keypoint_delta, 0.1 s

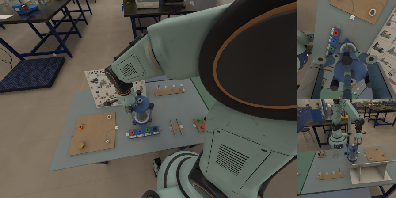R -106 490 278, 0 100 0, 0 0 100, 22, tips 0 -18 146, 18 7 146, -14 12 146. Base. Camera 718, 0 82 57, 100 0 0

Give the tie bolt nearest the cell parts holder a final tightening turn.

R500500500500500505501500496t500498500i501501501m499501501 B500500500
